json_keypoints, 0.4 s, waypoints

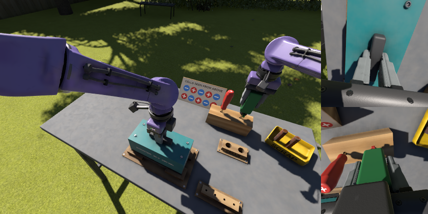R 574 -343 167, -2 1 -100, -40 -92 0, 46. L 419 17 124, 0 0 -100, 91 -41 0, 19. Base. Head 3 45. Camera 131 4 571, 70 3 -71, 5 -100 0
{"right": {"points": [576.3, -344.3, 286.5, 587.4, -312.5, 166.7, 561.1, -373.2, 166.4]}, "left": {"points": [418.5, 16.9, 243.7, 436.5, 8.8, 123.7, 400.6, 24.9, 123.7]}, "base": [0.0, 0.0, 0.000], "head": [0.048, 0.793]}

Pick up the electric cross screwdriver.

{"right": {"points": [576.3, -344.4, 286.3, 585.4, -317.4, 166.5, 563.2, -368.7, 166.2]}, "left": {"points": [417.6, 15.8, 243.5, 426.9, 11.8, 123.5, 408.3, 20.0, 123.5]}}
